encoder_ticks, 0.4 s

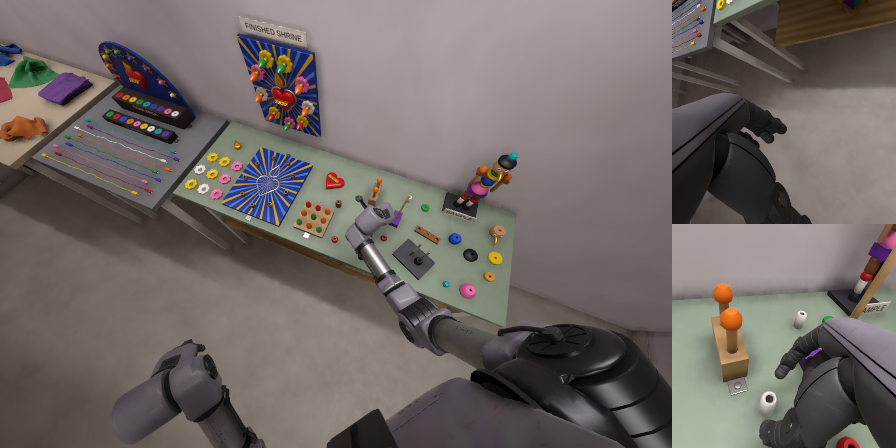R joints 8 -1 74 -39 -69 110, 506 -362 68, 36 3 -93, -4 -100 -5, 27, tips 15 17 124, 23 75 125, 5 43 74, -11 40 66, -27 38 59. L joints -15 3 139 -10 -108 -12, 276 329 225, -34 28 -90, -93 1 36, 96, tips 15 12 123, 26 -105 124, 5 -106 125, -16 -106 122, -40 -102 103. Torso joints 577. Base. Head -28 66. Camera 213 -28 887, 36 -19 -91, -47 -88 0
2139,2036,2894,1602,1266,3302,27,15,17,124,23,75,125,5,43,74,-11,40,66,-27,38,59,1880,2082,3635,1933,823,1912,96,15,12,123,26,-105,124,5,-106,125,-16,-106,122,-40,-102,103,577,0,0,2048,1731,2798

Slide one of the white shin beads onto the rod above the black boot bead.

2153,2050,2843,1607,1299,3324,20,16,22,124,23,71,125,5,44,74,-11,40,66,-27,38,59,1880,2083,3635,1933,822,1912,96,15,12,123,26,-105,124,5,-106,125,-16,-106,122,-40,-102,103,577,0,0,2048,1731,2798
